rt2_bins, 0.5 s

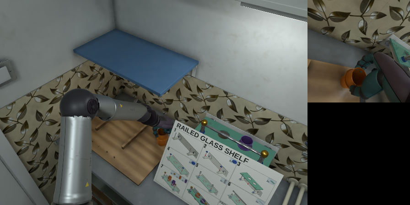R 652 123 946, 0 0 -100, 92 -39 0, 42, tips 15 17 124, 24 74 125, 6 74 125, -10 40 64, -21 39 57. Base. Camera 24 -288 1834, 59 44 -68, 60 -80 0

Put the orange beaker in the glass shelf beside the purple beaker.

0 127 128 147 128 128 128 184 128 128 127 127 127 128 128 127 128 128 128 125 128 129 126 128 128 128
